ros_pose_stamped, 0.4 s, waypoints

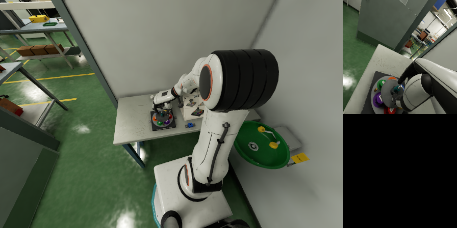R 507 58 86, 2 5 -100, 43 90 6, 22, tips 21 36 176, 22 97 178, 9 62 102, -14 57 93, -31 56 81. Base. Head -16 52. Camera 13 135 717, 58 -17 -79, -28 -96 0
pose: {position: {x: 0.5072, y: 0.0582, z: 0.0864}, orientation: {x: 0.220, y: 0.975, z: 0.028, w: 0.004}}
gripper: {position: 0.0222}
thumb: {thumb_x: 0.0214, thumb_y: 0.0358, thumb_z: 0.1764}
index: {index_x: 0.0219, index_y: 0.0966, index_z: 0.1783}
middle: {middle_x: 0.0094, middle_y: 0.0618, middle_z: 0.1020}
ring: {ring_x: -0.0144, ring_y: 0.0574, ring_z: 0.0928}
little: {little_x: -0.0311, little_y: 0.0564, little_z: 0.0811}
base: {forward: 0.0000, left: 0.0000, turn_left: 0.000}
head: {pan: -0.287, tilt: 0.915}

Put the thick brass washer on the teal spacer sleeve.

pose: {position: {x: 0.5073, y: 0.0576, z: 0.1153}, orientation: {x: 0.220, y: 0.975, z: 0.028, w: 0.004}}
gripper: {position: 0.0220}
thumb: {thumb_x: 0.0213, thumb_y: 0.0359, thumb_z: 0.1764}
index: {index_x: 0.0218, index_y: 0.0963, index_z: 0.1782}
middle: {middle_x: 0.0086, middle_y: 0.0615, middle_z: 0.1055}
ring: {ring_x: -0.0145, ring_y: 0.0572, ring_z: 0.0933}
little: {little_x: -0.0305, little_y: 0.0553, little_z: 0.0849}
base: {forward: 0.0002, left: -0.0001, turn_left: 0.001}
